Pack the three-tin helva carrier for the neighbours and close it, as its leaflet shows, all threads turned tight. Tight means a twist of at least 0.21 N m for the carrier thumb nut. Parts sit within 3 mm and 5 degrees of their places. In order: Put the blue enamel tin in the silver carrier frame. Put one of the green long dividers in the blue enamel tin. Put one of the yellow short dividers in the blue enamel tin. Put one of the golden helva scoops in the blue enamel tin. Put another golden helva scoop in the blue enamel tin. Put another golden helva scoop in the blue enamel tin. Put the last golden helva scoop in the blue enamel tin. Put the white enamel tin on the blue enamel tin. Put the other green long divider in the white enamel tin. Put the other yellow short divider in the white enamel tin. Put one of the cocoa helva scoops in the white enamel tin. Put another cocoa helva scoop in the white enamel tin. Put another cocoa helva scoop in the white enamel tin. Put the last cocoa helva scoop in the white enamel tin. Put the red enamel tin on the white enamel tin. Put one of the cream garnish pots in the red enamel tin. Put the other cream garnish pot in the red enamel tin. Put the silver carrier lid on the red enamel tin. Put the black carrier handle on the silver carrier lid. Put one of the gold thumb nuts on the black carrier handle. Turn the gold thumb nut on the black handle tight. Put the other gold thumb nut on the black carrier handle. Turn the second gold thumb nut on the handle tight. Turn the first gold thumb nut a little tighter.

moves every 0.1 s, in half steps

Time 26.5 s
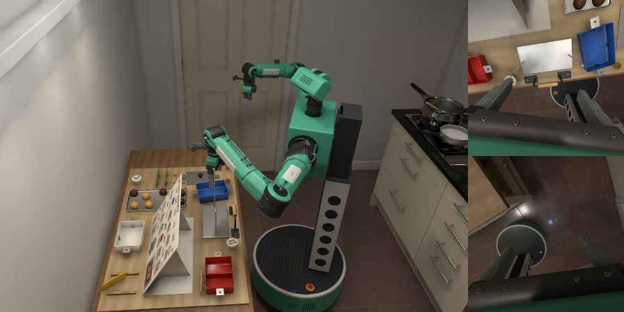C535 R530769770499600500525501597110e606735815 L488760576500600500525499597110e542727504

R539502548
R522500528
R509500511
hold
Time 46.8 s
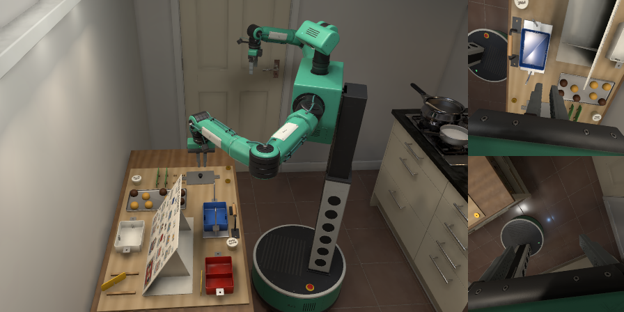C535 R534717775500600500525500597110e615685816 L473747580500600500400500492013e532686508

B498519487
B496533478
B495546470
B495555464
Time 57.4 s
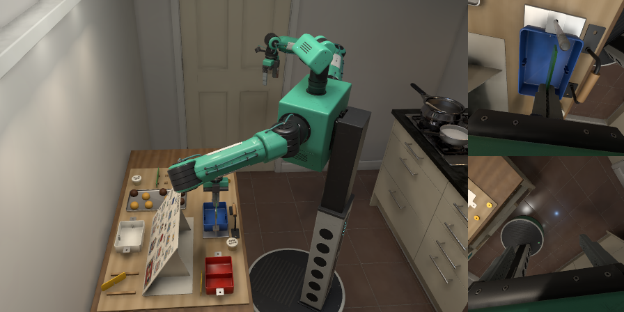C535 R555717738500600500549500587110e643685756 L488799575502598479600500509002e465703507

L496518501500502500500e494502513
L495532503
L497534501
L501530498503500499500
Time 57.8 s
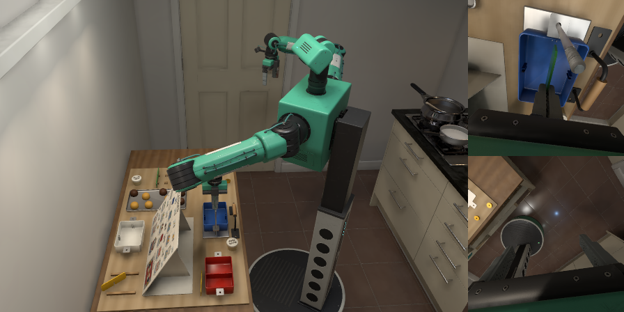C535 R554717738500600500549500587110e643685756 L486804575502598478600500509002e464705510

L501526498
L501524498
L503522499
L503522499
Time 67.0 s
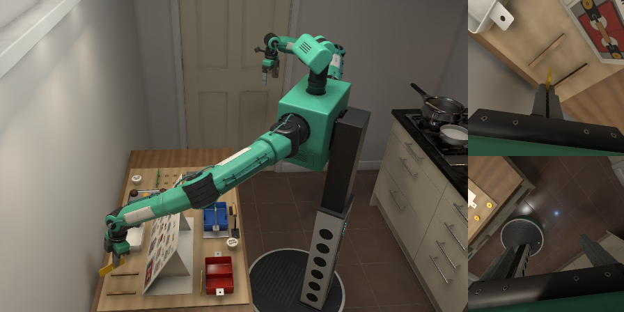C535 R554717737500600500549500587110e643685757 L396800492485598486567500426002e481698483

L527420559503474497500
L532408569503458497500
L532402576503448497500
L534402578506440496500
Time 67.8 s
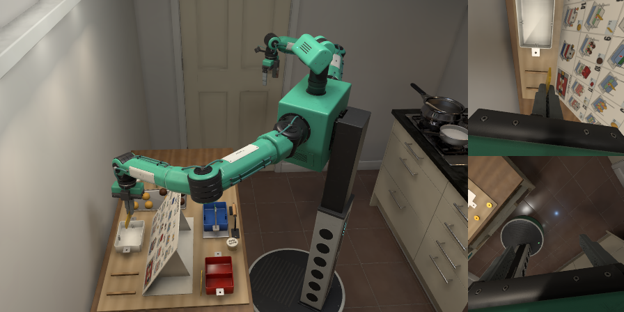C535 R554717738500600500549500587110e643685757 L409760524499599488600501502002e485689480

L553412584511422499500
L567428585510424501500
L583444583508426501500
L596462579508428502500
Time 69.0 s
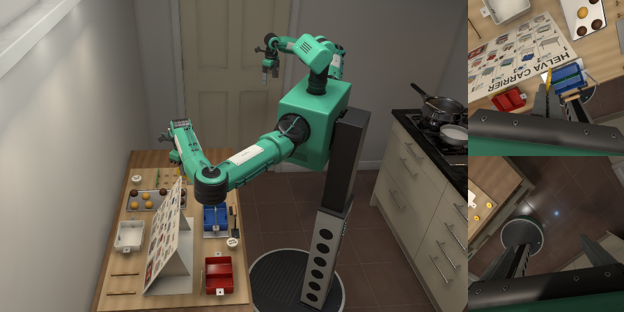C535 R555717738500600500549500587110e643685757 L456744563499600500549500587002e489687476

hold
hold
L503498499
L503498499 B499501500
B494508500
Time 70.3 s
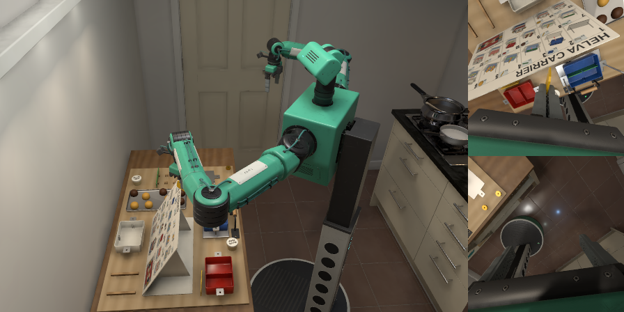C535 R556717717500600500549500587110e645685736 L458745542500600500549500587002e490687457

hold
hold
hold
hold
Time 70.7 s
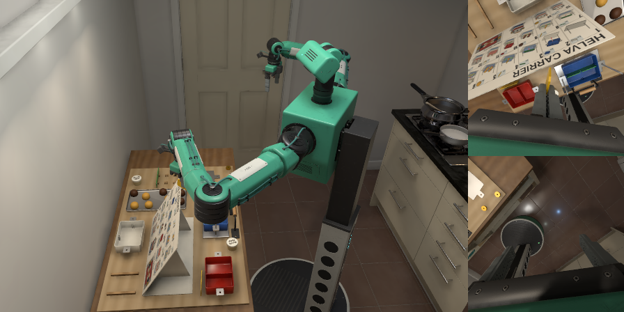C535 R557716717500600500549500587110e645685737 L459745542500600500549500587002e491687456

hold
hold
hold
L519498519500498500500
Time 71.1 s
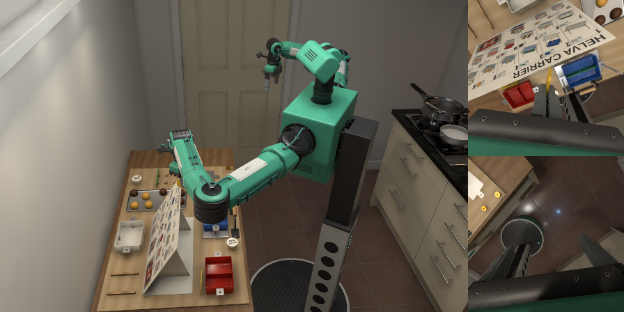C535 R556717718500600500549500587110e645685737 L458745543500600500549500587002e490687456

L536500539500496500500
L553508565499488496500
L565522584496478492500
L568548589495468490500e428482588
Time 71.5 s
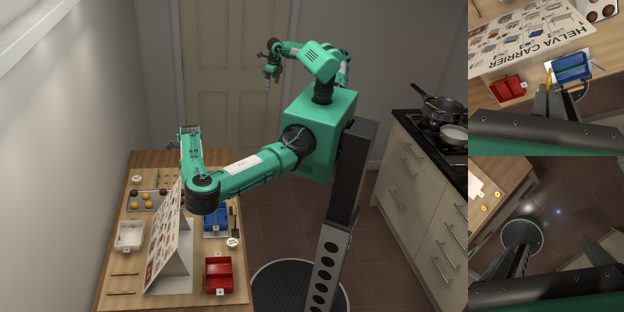C535 R556716717500600500549500587110e645685737 L468747556502600498541500591002e481684466

L565576584496462486500
L553600563499458485500
L540616544500458485500
L530626531500460485500e468550553
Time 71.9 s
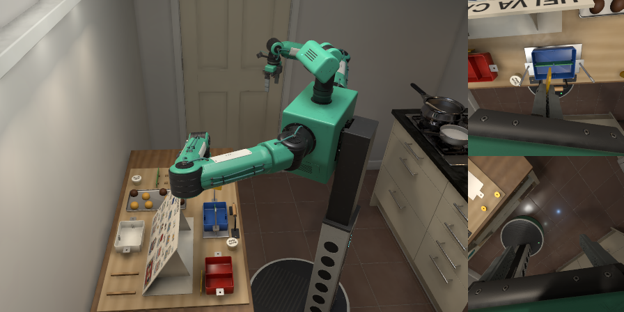C535 R556717718500600500549500587110e645685737 L479767571513599498513500599002e469688483

L524626524500464487500e475550546
L517612518501474492500e482550536
L512596514501482496500e488548532
L508572507503490499500e492534525
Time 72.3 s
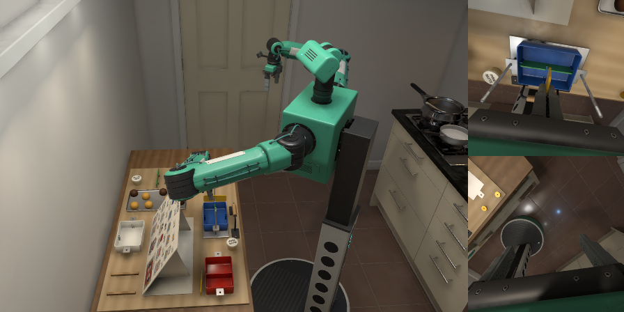C535 R556717718500600500549500587110e645685737 L483791575520598501493501600002e464698491

L506552502
L501526498
hold
hold
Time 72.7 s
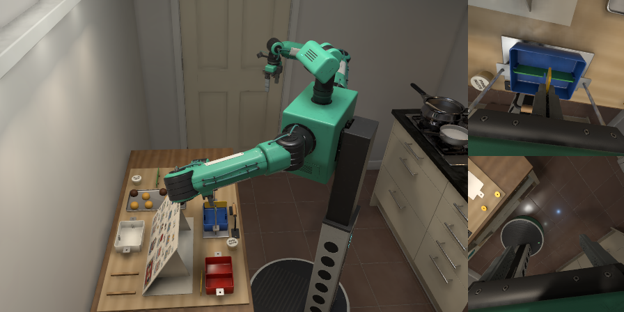C535 R556717718500600500549500587110e645685737 L483798576520598502491500600002e464702493

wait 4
L501498496
hold
L501500498
hold
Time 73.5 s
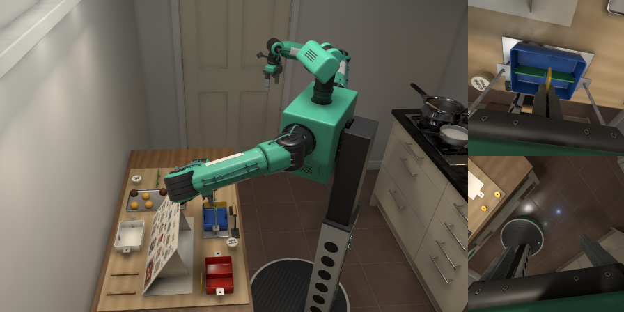C535 R556717718500600500549500587110e645685737 L483798576520598502492500600002e464702493

hold
L499516496
L499534496
L499540496
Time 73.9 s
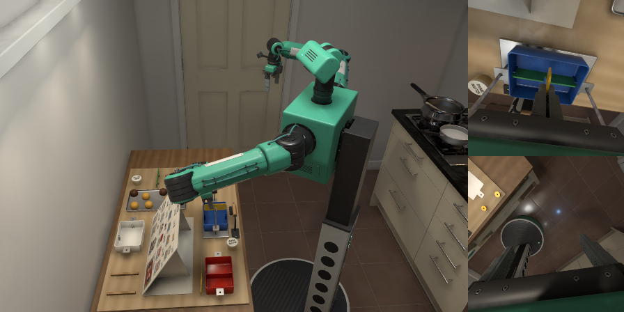C535 R556717718500600500549500587110e645685737 L483803575521598502492500600002e464703494

L501534498500500500500
L501528498
L501524498
L501524496
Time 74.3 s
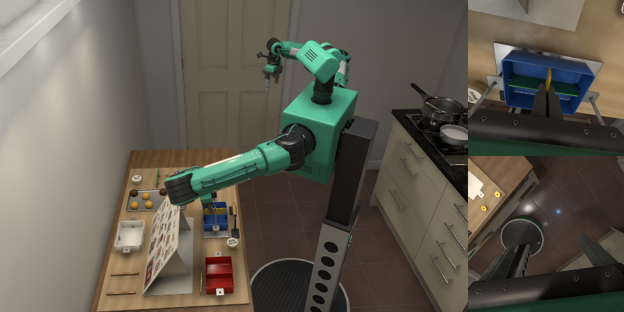C535 R556717718500600500549500587110e645685737 L482809575521598502492500600002e464707495

L503524499
L503522499e496506513
L501522498
L501522498
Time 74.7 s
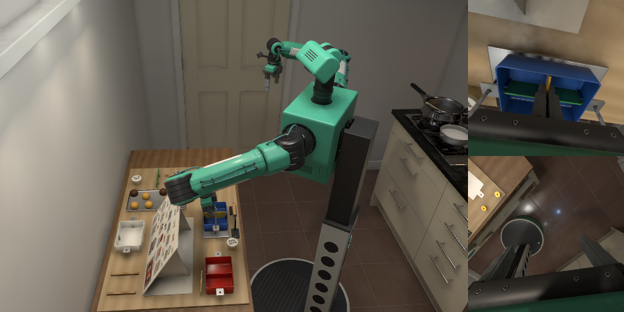C535 R556717718500600500549500587110e645685737 L482814575521598502492500600002e463709498

L503520499
L503512499
hold
hold
L501500498500500500512
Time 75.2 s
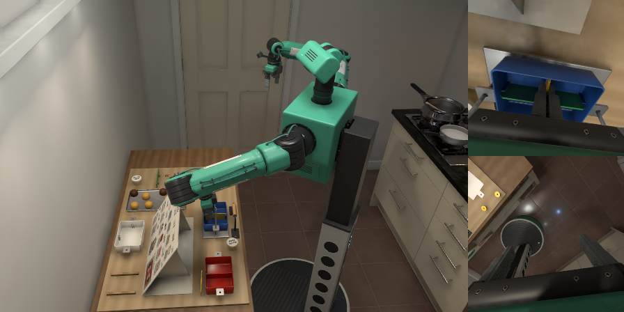C535 R556717718500600500549500587110e645685737 L483817575521598502492500600002e463711498

hold
hold
hold
hold
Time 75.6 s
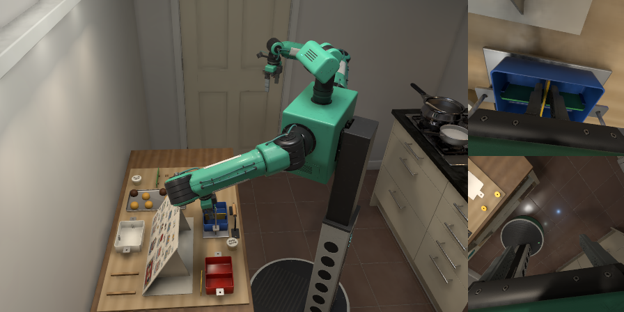C535 R556717718500600500549500587110e645685737 L483817575521598501492500600014e463711499

hold
hold
hold
hold
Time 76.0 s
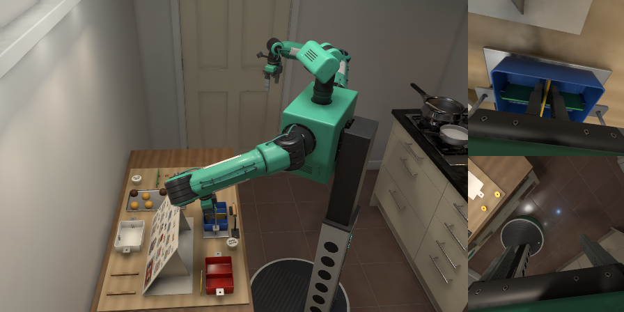C535 R556717718500600500549500587110e645685737 L483817575521598502492500600014e463711498

hold
hold
hold
hold
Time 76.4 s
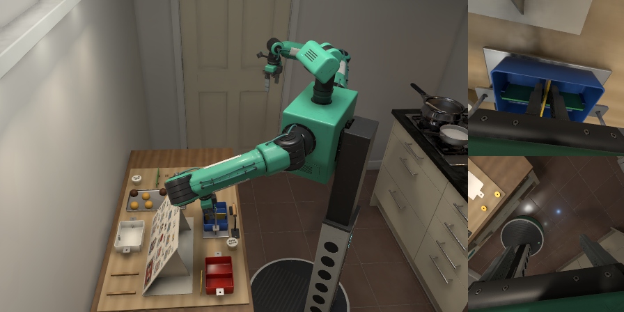C535 R556717718500600500549500587110e645685737 L483817575521598502492500600014e463711498

hold
L501476498
L501450498
L496422492
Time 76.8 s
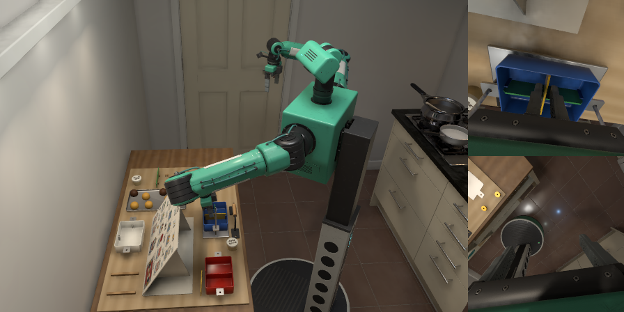C535 R556717718500600500549500587110e645685737 L482812575521598502492500600014e463708497

L491404482499500502500e509448459
L477394467501500504500e518438445
L467392454499500508500
L458394442499500510500
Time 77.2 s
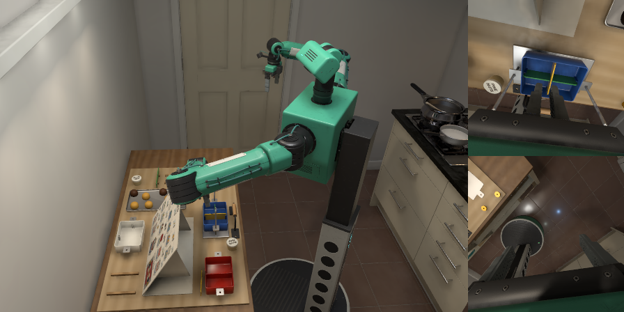C535 R556717718500600500549500587110e645685737 L478790569517598502491500600014e468697484

L454394439498500512500
L452396439498500514500
L452396439498500514500
L454398439498500514500
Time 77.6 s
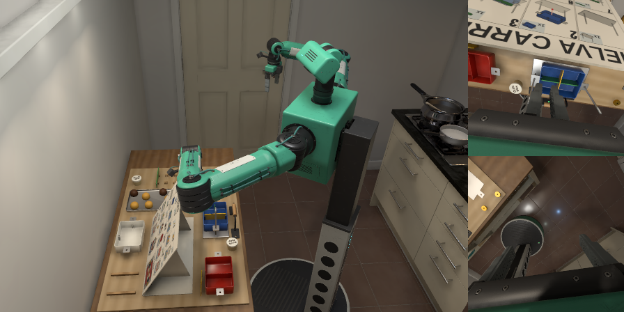C535 R556717718500600500549500587110e645685737 L468768557508600501492499600014e479690468

L458402442498500512500
L462414448498500508500e537488464
L468428456498500506500e530488472
L477446467
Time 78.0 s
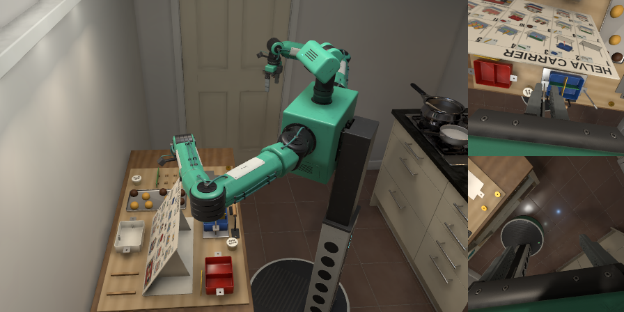C535 R556717718500600500549500587110e645685737 L460750546501600501492499600014e488687458

L484462478
L491478489
hold
L503498499
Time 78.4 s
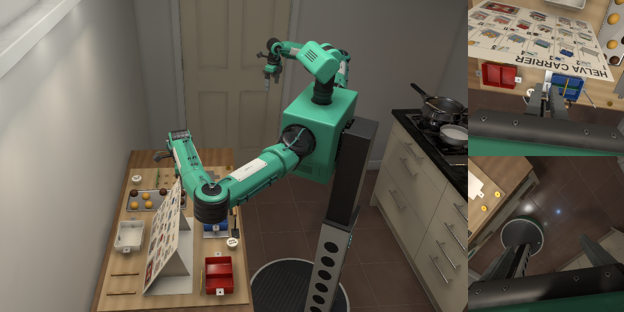C535 R556717718500600500549500587110e644685737 L457745543501600500492500600014e490687456

hold
hold
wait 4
B500500502
B500499508
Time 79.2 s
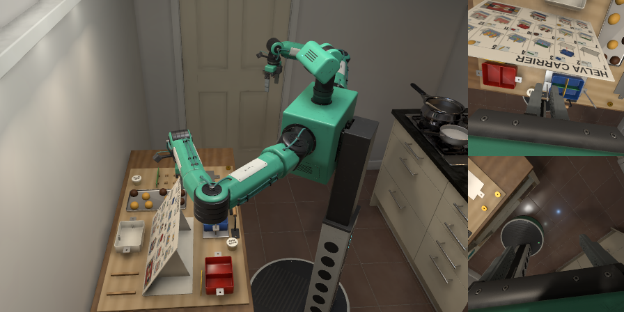C535 R556717718500600500548500588110e644686737 L458745542501600500491500600014e490687456

B500497516
B500495525
B500494534
L504498499 B500493542
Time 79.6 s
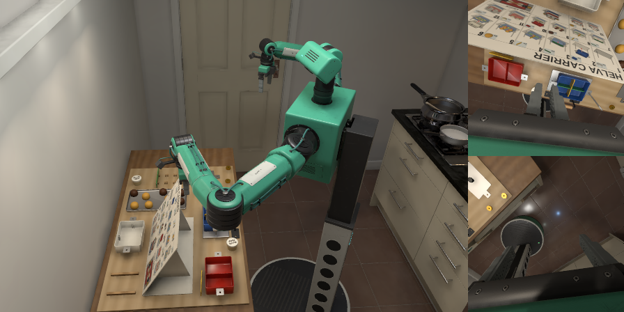C535 R545717715500600500541500591110e634686741 L462745532501600500483500599014e500687450

B501492549
B501490556
B501489563
B501488568
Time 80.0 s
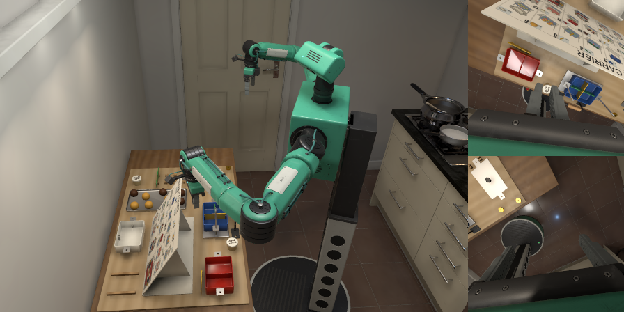C535 R524717707500600500525500597110e609685748 L474745513501600500466500594014e523687439

B501487573
B501486578
B502486581
B502486583
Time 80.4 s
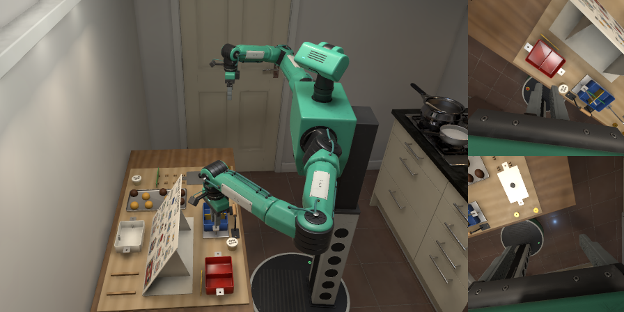C535 R498717692500600500502500600110e572685750 L494745491500600500445500584014e559687430

B502485583
B501485584
B502485584
B502486582
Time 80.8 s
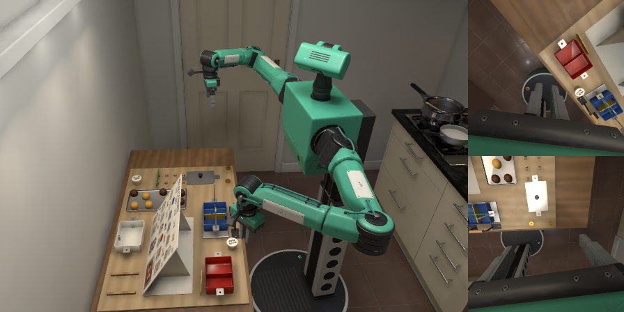C535 R475717668500600500477500597110e532685743 L521745473500600501426500568014e599687430

B501486579
L500500500 B501487576
B501488572
B501489566
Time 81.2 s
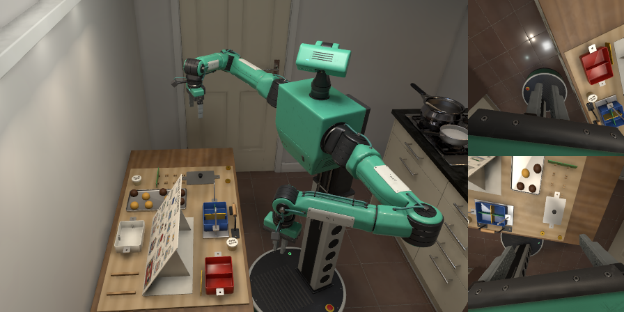C535 R461717643500600500456500590110e499685729 L548745463500600501413500550014e634687439

B501489560
B501490555
B501492547
B500493539
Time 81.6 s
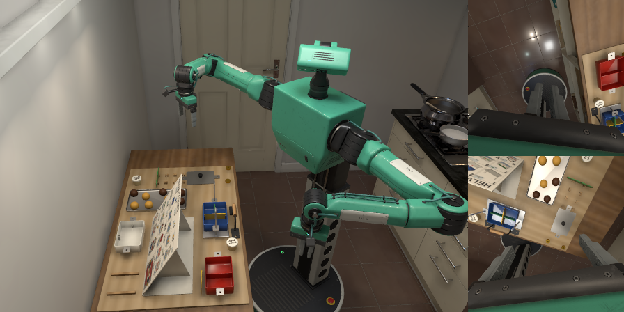C535 R454717625500600500443500582110e477685714 L568745460500600501407500536014e658687450

B500494531
B500496523
B501498514
hold
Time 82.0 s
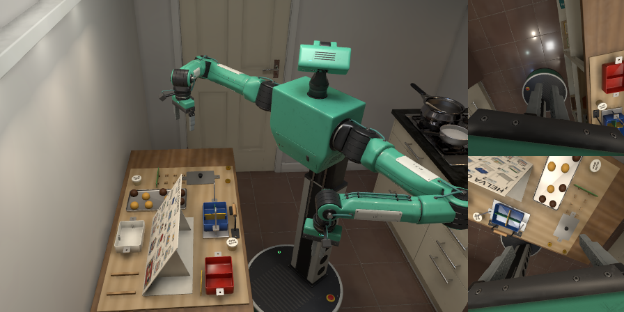C535 R452717617500600500438500578110e468685706 L576745459500600501405500530014e668687456

hold
hold
hold
R496522501500502500460
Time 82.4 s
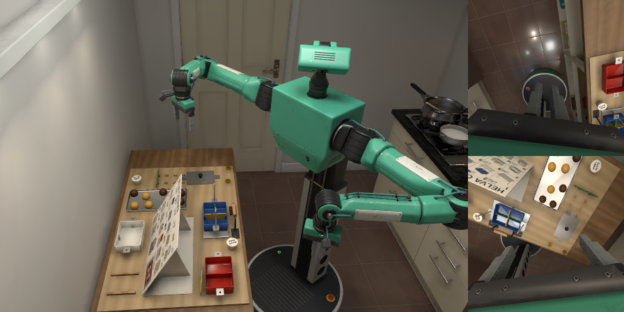C535 R452717617500600500438500578108e468686706 L576745459500600501405500530014e668687456

R486550498500504500460
R477580495501510498460
R470600495501516498472
R466616493501524498500
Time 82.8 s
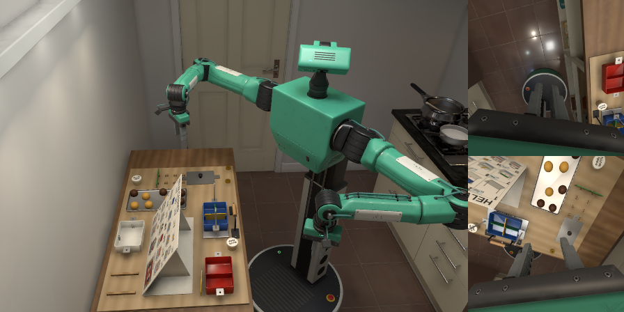C535 R446735616502600501445500584048e468689706 L575745459500600501405500530014e668687456

R464622493501530498500
R463626492503536497500e483518476
R463626492503538497500e478516470
R463624490501538496500e476520465
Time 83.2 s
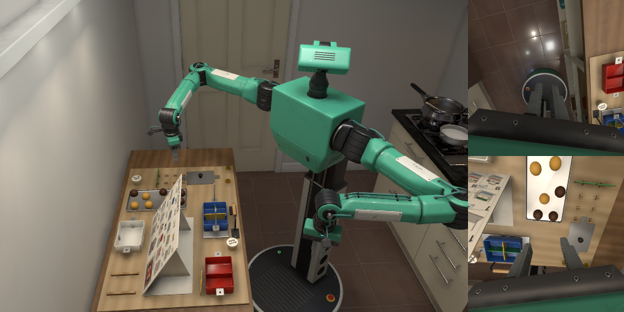C535 R438763613505600502469500595048e464693701 L575745459500600501405500530014e668687456

R463626490499538496500e475526460
R465624491499534497500
R466620493501530498500
R472606495501524498500
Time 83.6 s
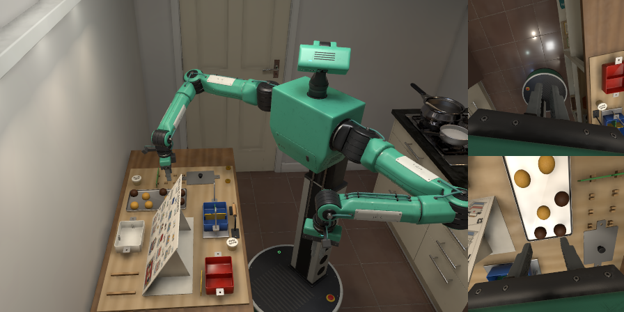C535 R430789612509600501493499600048e459699693 L575745459500600501405500530014e668687456

R478590495500516500500
R487568496497508501500
R492548498497504501500
R498524499
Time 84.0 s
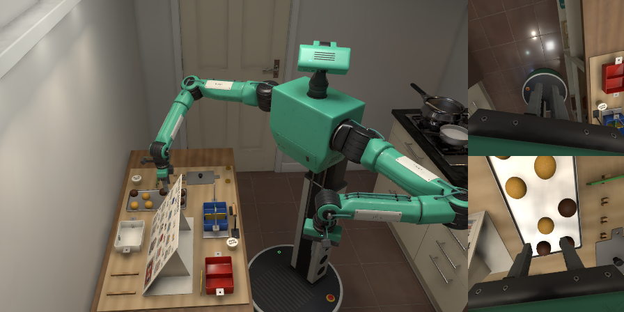C535 R427803611509600500498500600048e457705687 L575745459500600501405500530014e668687456

hold
hold
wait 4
R500498500
hold
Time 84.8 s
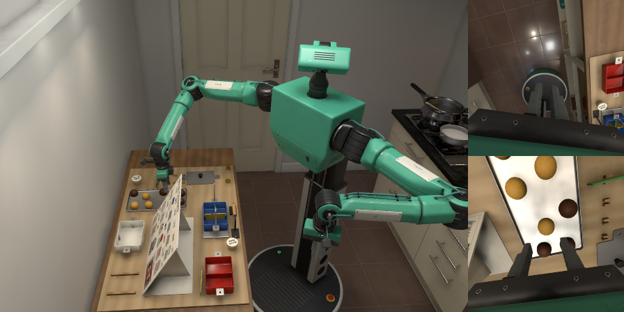C535 R427803610509600500498500600048e456705686 L575745459500600501405500530014e668687456

hold
hold
R503522503e494506486
R503546503502500501500e491512476
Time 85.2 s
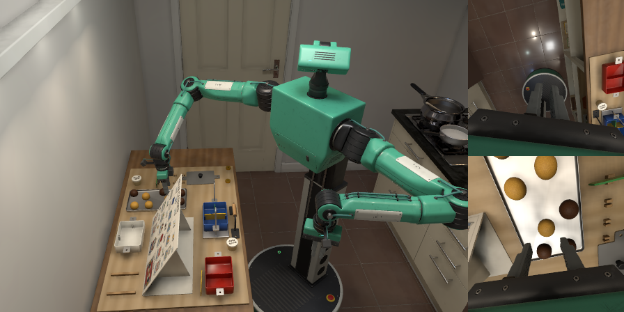C535 R427806611509600500498500600048e456706686 L576745459500600501405500530014e668687456

R501562504
R501566503
R501558503
R502542501
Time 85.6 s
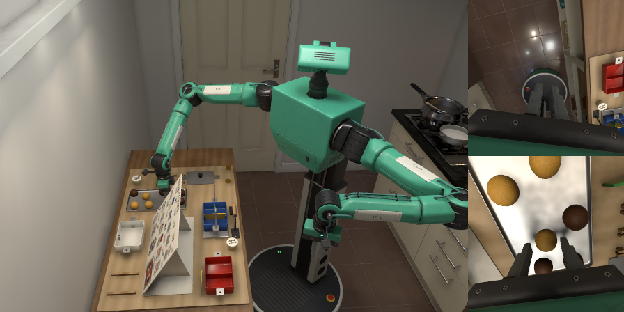C535 R427819611509600501499499600048e455711681 L575745459500600501405500530014e668687456

R501520503
R501506503
hold
hold
R502498501500500500497
